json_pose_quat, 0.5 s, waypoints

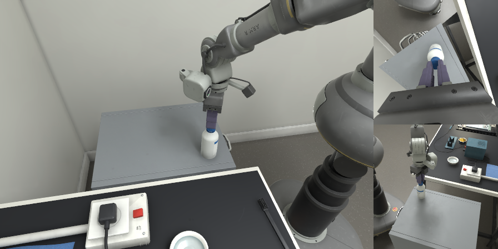R 399 274 84, 0 0 -100, -41 91 0, 14. Camera 161 749 542, 42 -61 -67, -82 -57 1
{"arm": {"position": [0.399, 0.274, 0.084], "rotation": [0.002, -0.208, 0.978, 0.000], "gripper": 0.014}}

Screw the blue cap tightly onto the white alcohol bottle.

{"arm": {"position": [0.398, 0.273, 0.054], "rotation": [0.000, 0.003, 1.000, 0.001]}}
